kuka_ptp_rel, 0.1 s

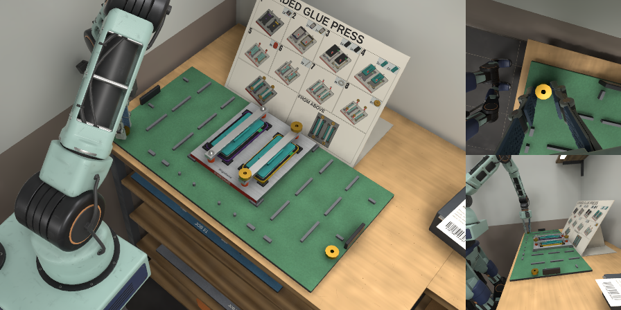R joints -1 45 40 114 -46 39 -41, 403 244 37, 0 0 -100, 92 38 0, 28. Torso joints 415. Base. Camera -250 -516 1137, 52 34 -78, 56 -83 1

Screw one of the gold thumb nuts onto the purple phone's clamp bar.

GRIP(20.3)
